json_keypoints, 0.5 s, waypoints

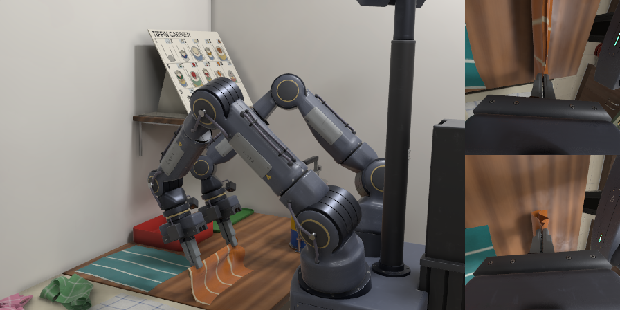R 421 -42 82, -41 1 -91, -91 1 41, 2. L 419 147 82, -41 1 -91, -91 1 41, 2. Base. Camera -327 1354 625, 46 -87 -18, -88 -47 1
{"right": {"points": [469.5, -43.0, 191.6, 430.9, -42.4, 77.5, 410.6, -42.2, 86.5]}, "left": {"points": [467.9, 146.5, 191.9, 409.1, 147.5, 86.8, 429.2, 147.3, 77.8]}, "base": [0.0, 0.0, 0.000]}

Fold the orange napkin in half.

{"right": {"points": [514.7, -44.0, 156.9, 459.2, -43.2, 50.1, 442.2, -43.0, 60.8]}, "left": {"points": [512.8, 146.0, 156.9, 440.3, 147.0, 60.8, 457.2, 146.8, 50.1]}, "base": [0.0, -0.4, 0.000]}
